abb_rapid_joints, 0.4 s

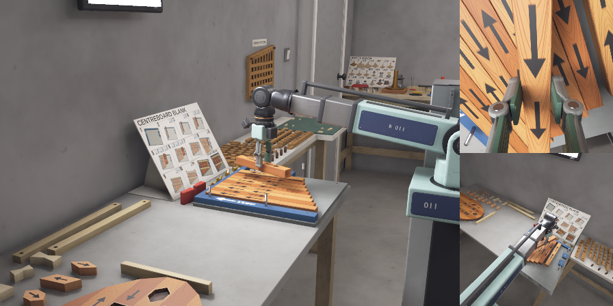R joints 92 97 80 79 0 -98 21, 25 -613 976, 1 0 -100, -92 40 0, 29. Torso joints 634. Base. Camera 1554 -31 1440, -88 -41 -26, -42 91 0
MoveAbsJ [92.5,97.4,79.7,79.1,0.3,-97.5,20.9], vmax, fine, tool0;
g_MoveTo 29.3;
Set_torso [633.8];
Set_base [0.0,0.0,0.0];

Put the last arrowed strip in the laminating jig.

MoveAbsJ [103.9,94.9,90.7,90.2,0.1,-94.8,-10.3], vmax, fine, tool0;
g_MoveTo 19.5;
Set_base [-0.2,0.0,0.0];
